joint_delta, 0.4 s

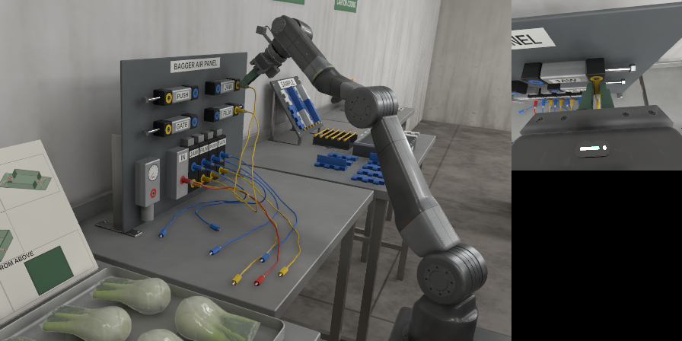R joints 23 46 8 17 84 -20, 754 -288 345, 71 2 -71, 3 -100 0, 12. Torso joints 295. Base. Camera 52 1123 538, 40 -87 -29, -90 -43 6

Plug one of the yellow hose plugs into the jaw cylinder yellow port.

R495512493502464504488 B500500500
